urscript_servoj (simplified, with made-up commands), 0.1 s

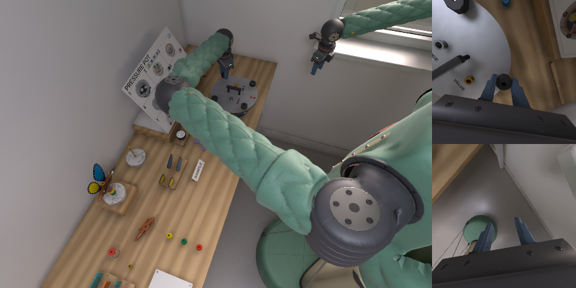R joints 91 76 -115 121 -103 69 40, 587 -445 177, 0 1 -100, 13 -99 -1, 45. L joints 82 9 -104 67 88 -72 142, 883 -111 132, 0 0 -100, 99 -14 0, 30. Torso joints 839. Base. Camera 126 475 1073, 42 -28 -86, -61 -79 -4
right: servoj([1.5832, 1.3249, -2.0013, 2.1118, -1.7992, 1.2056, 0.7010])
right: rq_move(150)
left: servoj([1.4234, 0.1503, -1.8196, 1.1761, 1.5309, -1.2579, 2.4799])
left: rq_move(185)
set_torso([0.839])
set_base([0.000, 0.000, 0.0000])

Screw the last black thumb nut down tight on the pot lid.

left: servoj([1.4167, 0.1477, -1.8205, 1.1694, 1.5265, -1.2538, 2.4776])
left: rq_move(207)
